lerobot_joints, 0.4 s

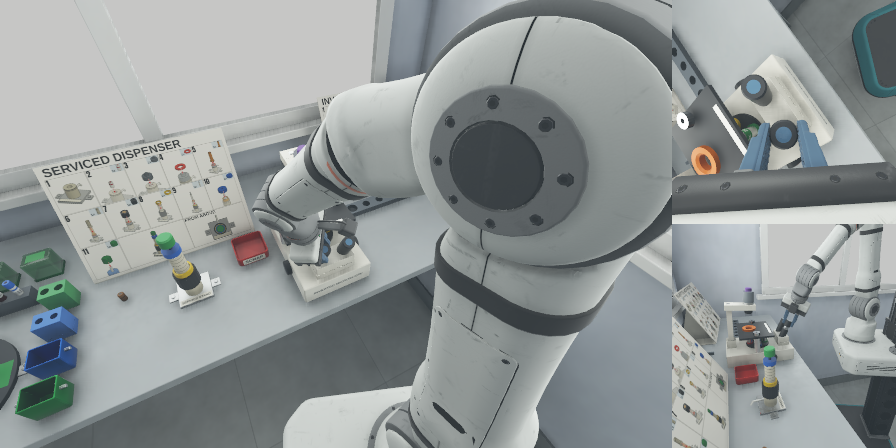R joints -32 4 133 -36 42 164, 419 120 1013, 30 -28 -91, -91 20 -36, 28. Torso joints 493. Base. Camera 3 141 1525, 69 -8 -72, -11 -99 0
{"j1.pos": -32.1, "j2.pos": 3.7, "j3.pos": 133.0, "j4.pos": -36.1, "j5.pos": 42.4, "j6.pos": 163.5, "grip.pos": 26, "t1.pos": 492.7, "forward.pos": 0.0, "left.pos": 0.0, "turn_left.pos": 0.0}

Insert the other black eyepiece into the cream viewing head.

{"j1.pos": -31.9, "j2.pos": 6.1, "j3.pos": 132.9, "j4.pos": -37.7, "j5.pos": 40.5, "j6.pos": 165.5, "grip.pos": 0, "t1.pos": 492.7, "forward.pos": -0.1, "left.pos": 0.0, "turn_left.pos": 0.0}
